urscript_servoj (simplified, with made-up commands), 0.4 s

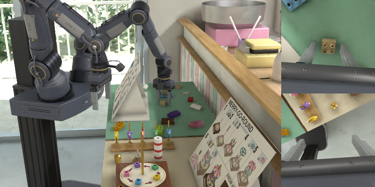R joints 2 9 -6 120 -25 51 7, 353 -286 243, 0 0 -100, 0 -100 0, 110. L joints -14 63 -50 102 51 31 18, 440 323 25, 0 0 -100, 97 -24 0, 56. Torso joints 579. Base. Camera 911 -1476 747, -30 89 -34, 95 31 -2
right: servoj([0.0316, 0.1497, -0.1119, 2.0989, -0.4292, 0.8898, 0.1303])
right: rq_move(0)
left: servoj([-0.2377, 1.1063, -0.8718, 1.7781, 0.8940, 0.5417, 0.3158])
left: rq_move(125)
set_torso([0.579])
set_base([0.000, 0.000, 0.0000])

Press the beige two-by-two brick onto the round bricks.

left: servoj([-0.2256, 1.1172, -0.8609, 1.7699, 0.8992, 0.5330, 0.3116])
left: rq_move(234)
